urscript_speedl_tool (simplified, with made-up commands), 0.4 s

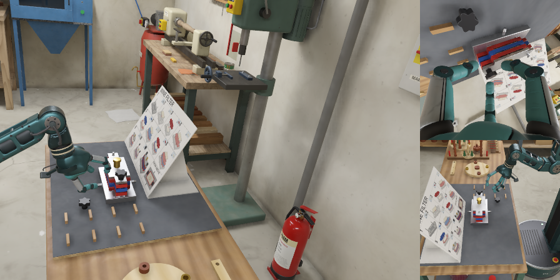R -265 625 921, 41 70 58, 4 -65 76, 49, tips 0 -33 152, 28 16 152, -28 16 152. Base. Camera 757, 6 44 89, 99 -14 0

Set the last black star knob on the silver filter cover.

speedl(in_tool([0.031, -0.020, 0.002, 0.03, 0.62, -1.28]), a=5)
rq_move(170)
set_thumb([0.000, 0.000, 0.000])
set_index([0.000, 0.000, 0.000])
set_middle([0.000, 0.000, 0.000])
set_base([0.000, 0.000, 0.000])
